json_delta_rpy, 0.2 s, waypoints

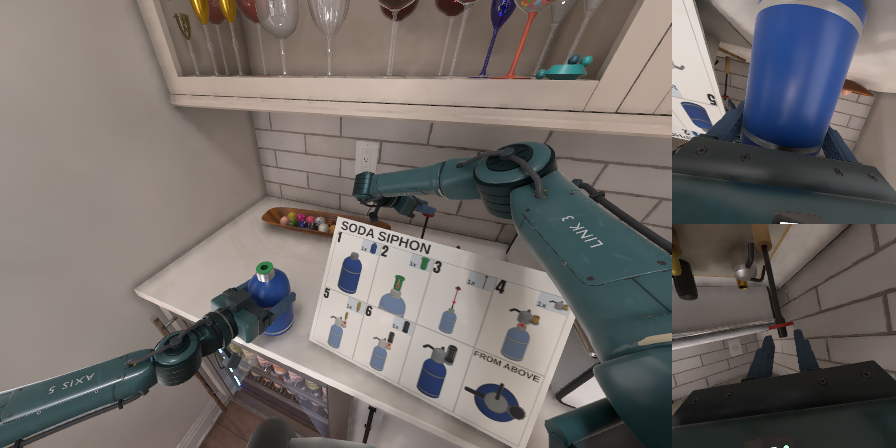R 596 -403 209, 1 -92 -40, 100 1 0, 28. L 490 38 106, 69 -69 -21, 71 70 1, 90. Base. Camera 115 -21 528, 81 -19 -56, -23 -97 0

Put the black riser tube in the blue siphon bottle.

{"right": {"position": {"x": 0.3, "y": -7.3, "z": -4.0}, "rotation": {"roll": 0.0, "pitch": 0.0, "yaw": 0.1}}, "left": {"position": {"x": -0.5, "y": -0.3, "z": -0.1}, "rotation": {"roll": 0.0, "pitch": 0.0, "yaw": 0.3}, "grip": 0.68}, "base": {"forward": -0.1, "left": -0.4, "turn_left": 0.0}}
